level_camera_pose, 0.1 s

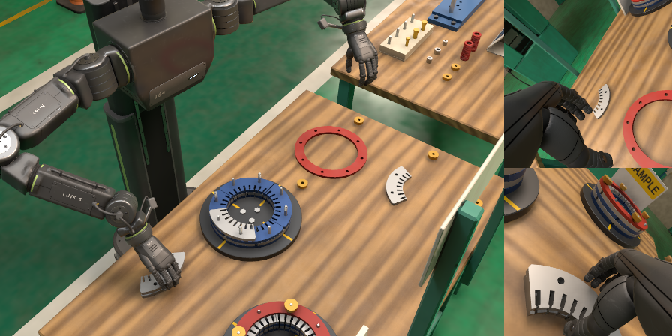R -218 1147 750, 0 100 0, 77 0 -64, 54, tips 13 6 105, 17 73 105, 4 72 106, -11 72 102, -23 75 92. L 276 935 1237, 0 100 -1, -44 1 90, 54, tips 13 -6 105, 18 -72 105, 3 -72 105, -10 -73 102, -23 -75 92. Base. Camera 1172, -1 72 69, 100 1 0
R446787437500600500577500436054t500500500i500500500m500500500r500500500l500500500 L569734559500600499456501590054t500500500i500500500m500500500r500500500l500500500 B500500500

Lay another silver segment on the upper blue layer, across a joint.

R446788437i500501500m500501500l500499500 Li500499500l500499500
